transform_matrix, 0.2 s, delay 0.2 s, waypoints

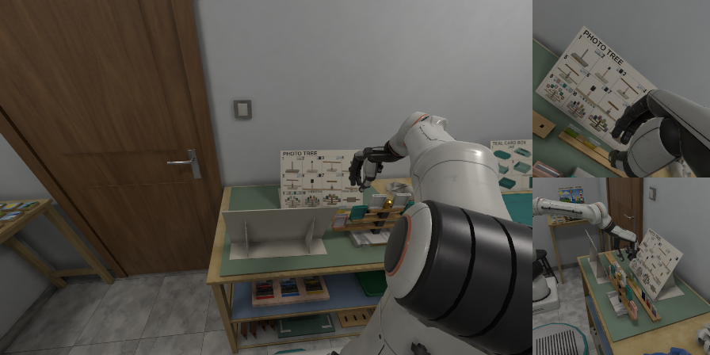R 571 -271 238, 2 -3 -100, 100 -3 2, 20, tips 21 46 176, 34 87 178, 9 87 178, -14 57 94, -30 55 85. Base. Camera 30 147 636, 84 -8 -53, -9 -100 0
matrix: 0.033 0.999 0.022 0.571 0.999 -0.032 -0.033 -0.271 -0.032 0.023 -0.999 0.238; gripper: 0.020; thumb: 0.021 0.046 0.176; index: 0.034 0.087 0.178; middle: 0.009 0.087 0.178; ring: -0.014 0.057 0.094; little: -0.030 0.055 0.085
base: 0.000 0.000 0.000

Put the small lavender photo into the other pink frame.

matrix: 0.031 0.999 0.016 0.617 0.996 -0.030 -0.088 -0.360 -0.087 0.019 -0.996 0.237; gripper: 0.021; ring: -0.014 0.056 0.093; little: -0.030 0.055 0.084
